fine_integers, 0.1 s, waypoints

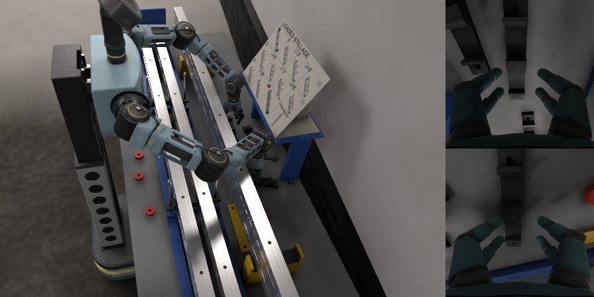R 533 -202 72, 0 0 -100, -30 -95 0, 56, tips 19 -36 131, 19 36 131, -19 36 131, -19 -36 131. L 533 145 66, 0 0 -100, -100 9 0, 55, tips 18 36 131, 19 -36 131, -19 -35 130, -19 36 131. Base. Camera 77 -1065 1265, 23 64 -74, 96 -25 8
53348,-20229,7186,31018,-4808,-9,5551,1853,-3577,13080,1857,3594,13098,-1857,3611,13109,-1857,-3611,13099,53345,14479,6616,21185,-23164,-46,5512,1833,3557,13067,1857,-3575,13105,-1857,-3546,13046,-1857,3588,13087,0,0,0

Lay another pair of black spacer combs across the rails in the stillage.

53230,-18491,6684,31069,-4765,57,5477,1853,-3595,13081,1857,3561,13115,-1857,3658,13113,-1857,-3598,13122,53355,14487,6593,21341,-23031,3,5499,1833,3570,13069,1857,-3601,13107,-1857,-3572,13048,-1857,3613,13089,-48,0,1
